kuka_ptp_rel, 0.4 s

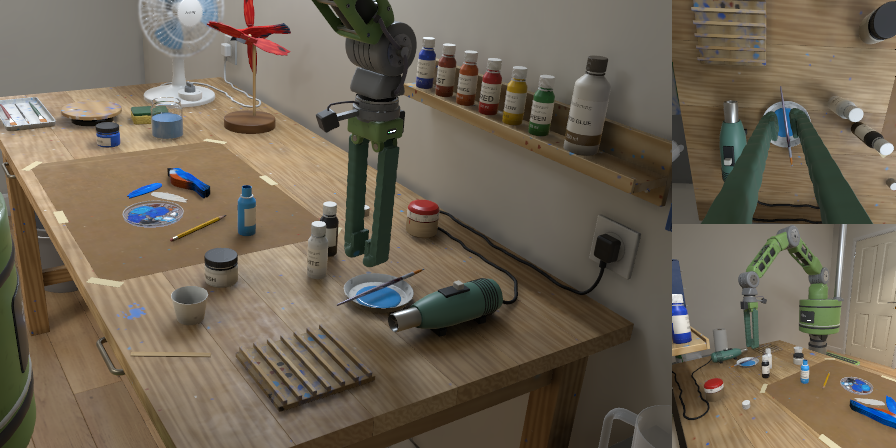R joints -8 60 77 0 44 -1, 735 98 103, 0 -1 -100, -18 98 0, 20. Torso joints 73. Camera 122 -788 641, 48 77 -42, 86 -51 5

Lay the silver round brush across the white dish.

PTP_REL {A1 0.06, A2 -11.40, A3 18.35, A4 0.30, A5 -15.55, A6 -0.21}
GRIP(50.0)
